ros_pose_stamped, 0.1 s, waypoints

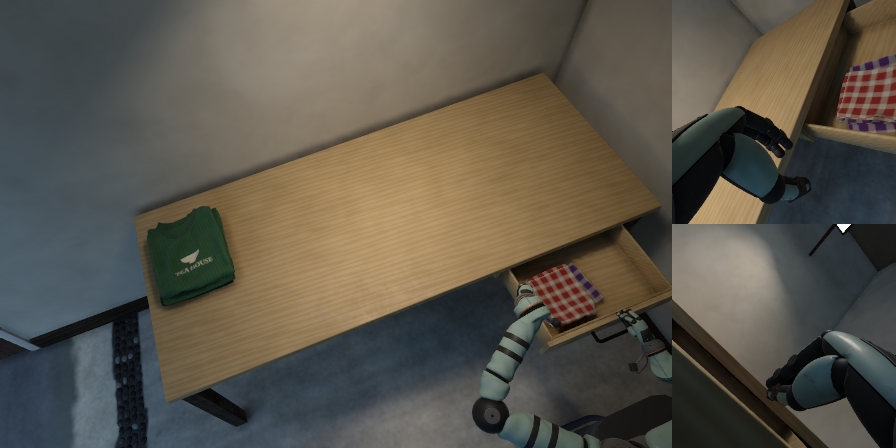R 453 -165 796, 86 0 -51, 51 0 86, 0, tips 12 34 104, 18 40 105, 3 41 105. L 576 171 957, 0 0 -100, -84 55 0, 34, tips 13 -16 104, 18 -63 105, 3 -63 105. Base. Camera 242 777 2394, 50 -11 -86, -36 -93 -9
right_pose: {position: {x: 0.4534, y: -0.1651, z: 0.7957}, orientation: {x: 0.613, y: 0.616, z: 0.350, w: 0.350}}
right_gripper: {position: 0.0000}
right_thumb: {thumb_x: 0.0117, thumb_y: 0.0337, thumb_z: 0.1044}
right_index: {index_x: 0.0184, index_y: 0.0403, index_z: 0.1049}
right_middle: {middle_x: 0.0034, middle_y: 0.0408, middle_z: 0.1045}
left_pose: {position: {x: 0.5761, y: 0.1714, z: 0.9574}, orientation: {x: 0.476, y: -0.880, z: 0.000, w: 0.001}}
left_gripper: {position: 0.0343}
left_thumb: {thumb_x: 0.0126, thumb_y: -0.0158, thumb_z: 0.1043}
left_index: {index_x: 0.0177, index_y: -0.0627, index_z: 0.1052}
left_middle: {middle_x: 0.0034, middle_y: -0.0626, middle_z: 0.1053}
base: {forward: 0.0000, left: 0.0000, turn_left: 0.000}

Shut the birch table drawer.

right_pose: {position: {x: 0.4284, y: -0.1673, z: 0.7839}, orientation: {x: 0.612, y: 0.612, z: 0.355, w: 0.354}}
right_thumb: {thumb_x: 0.0125, thumb_y: 0.0373, thumb_z: 0.1032}
right_index: {index_x: 0.0183, index_y: 0.0400, index_z: 0.1047}
right_middle: {middle_x: 0.0035, middle_y: 0.0403, middle_z: 0.1042}
left_pose: {position: {x: 0.5769, y: 0.1785, z: 0.9571}, orientation: {x: 0.486, y: -0.874, z: -0.001, w: 0.002}}
left_gripper: {position: 0.0341}
left_thumb: {thumb_x: 0.0126, thumb_y: -0.0152, thumb_z: 0.1040}
left_index: {index_x: 0.0176, index_y: -0.0634, index_z: 0.1050}
left_middle: {middle_x: 0.0034, middle_y: -0.0625, middle_z: 0.1054}
base: {forward: -0.0007, left: -0.0003, turn_left: 0.000}
